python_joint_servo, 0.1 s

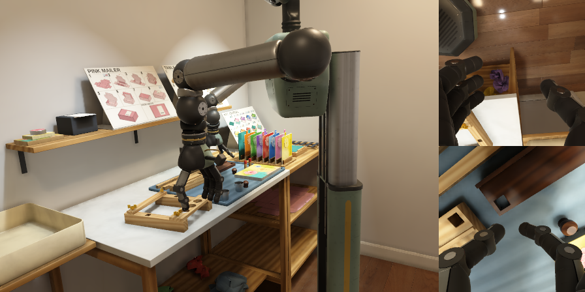R joints 88 83 -120 106 -59 -14 -97, 370 -510 93, 2 -9 -100, -88 -47 2, 15, tips 0 -17 145, 23 102 129, 0 16 146, -23 101 131. L joints 108 85 -113 122 -84 -2 -8, 375 433 237, 0 0 -100, 70 71 0, 66, tips 0 43 145, 23 -41 147, 0 -41 147, -23 -41 147. Torso joints 856. Base. Camera 291 1284 560, 3 -98 -21, -100 -1 -6
right.servo_j([1.527, 1.441, -2.095, 1.848, -1.034, -0.250, -1.691])
right.gripper.move(0.015)
right.move_thumb(0.000, -0.017, 0.145)
right.move_index(0.023, 0.102, 0.129)
right.move_middle(0.000, 0.016, 0.146)
right.move_ring(-0.023, 0.101, 0.131)
left.servo_j([1.877, 1.476, -1.975, 2.129, -1.469, -0.029, -0.134])
left.gripper.move(0.066)
left.move_thumb(0.000, 0.043, 0.145)
left.move_index(0.023, -0.041, 0.147)
left.move_middle(0.000, -0.041, 0.147)
left.move_ring(-0.023, -0.041, 0.147)
torso.move(0.856)
base.move(0.000, 0.000, 0.000)

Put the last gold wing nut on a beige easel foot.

right.servo_j([1.503, 1.496, -2.069, 1.716, -1.028, -0.197, -1.658])
right.move_thumb(0.000, -0.017, 0.144)
right.move_index(0.023, 0.102, 0.130)
right.move_ring(-0.023, 0.103, 0.128)
left.servo_j([1.877, 1.474, -1.975, 2.128, -1.469, -0.029, -0.133])
